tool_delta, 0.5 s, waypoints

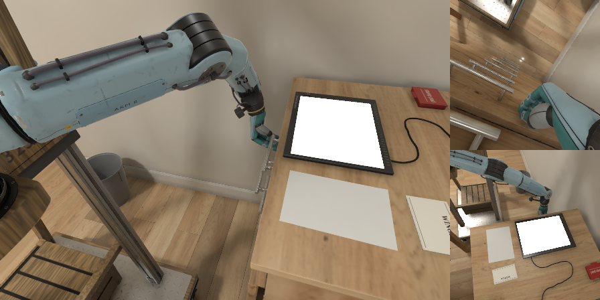R 159 592 713, 77 50 -38, -45 86 23, 0, tips 14 46 123, 22 53 126, 4 51 124, -13 50 121, -27 49 109. Camera 1290, -2 65 76, 100 3 0

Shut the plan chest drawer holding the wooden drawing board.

R496483527501501500500t502508497i499493498m501497500r500499500l499504500
